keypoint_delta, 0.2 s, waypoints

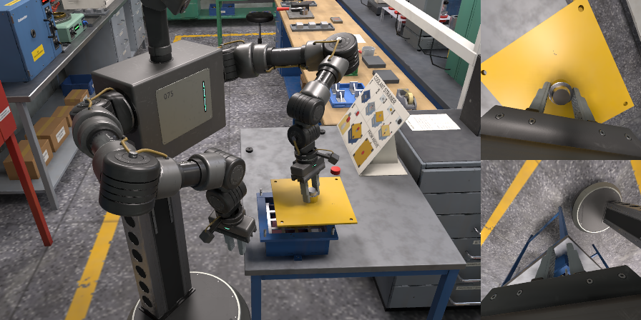R -30 797 816, 9 98 15, -88 0 48, 23. L 199 799 1041, 15 98 -13, -68 0 -73, 41. Base. Camera 1814, -1 54 84, 100 3 0

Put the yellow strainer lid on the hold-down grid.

R499500500501499500501499500 L458503501507500508493500493 B500500500
